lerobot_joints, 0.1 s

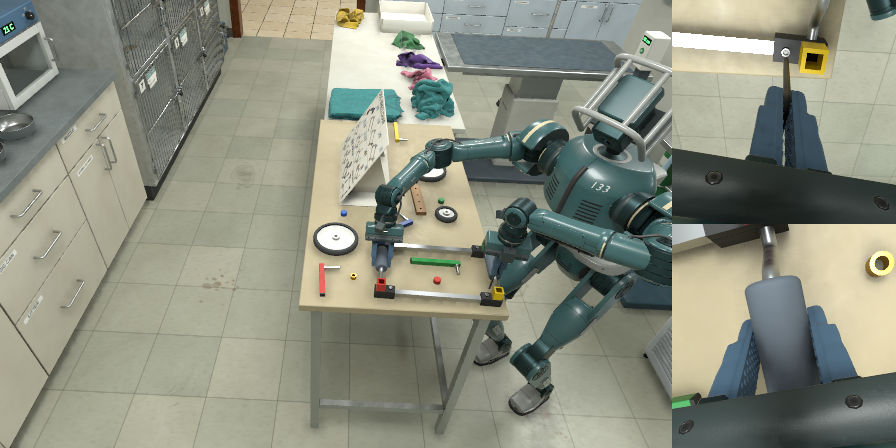R joints 79 32 -78 61 -88 69 -33, 639 -179 863, 22 36 -91, 85 -53 0, 35. L joints 113 25 -105 101 -70 81 -58, 428 65 965, 0 -2 -100, -78 63 -1, 4. Torso joints 329. Base. Camera 1251 627 1882, -37 -66 -66, -89 46 4
{"right_j1.pos": 78.7, "right_j2.pos": 31.9, "right_j3.pos": -78.3, "right_j4.pos": 60.8, "right_j5.pos": -87.9, "right_j6.pos": 68.9, "right_j7.pos": -32.7, "right_grip.pos": 32, "left_j1.pos": 112.9, "left_j2.pos": 25.4, "left_j3.pos": -105.4, "left_j4.pos": 101.3, "left_j5.pos": -70.0, "left_j6.pos": 80.5, "left_j7.pos": -57.6, "left_grip.pos": 4, "t1.pos": 328.9, "forward.pos": 0.0, "left.pos": 0.0, "turn_left.pos": 0.0}

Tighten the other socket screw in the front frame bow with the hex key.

{"right_j1.pos": 78.6, "right_j2.pos": 31.9, "right_j3.pos": -78.3, "right_j4.pos": 60.8, "right_j5.pos": -87.9, "right_j6.pos": 69.0, "right_j7.pos": -32.8, "right_grip.pos": 0, "left_j1.pos": 113.2, "left_j2.pos": 25.3, "left_j3.pos": -105.0, "left_j4.pos": 101.0, "left_j5.pos": -69.6, "left_j6.pos": 81.0, "left_j7.pos": -57.8, "left_grip.pos": 0, "t1.pos": 328.9, "forward.pos": 0.0, "left.pos": 0.0, "turn_left.pos": 0.0}
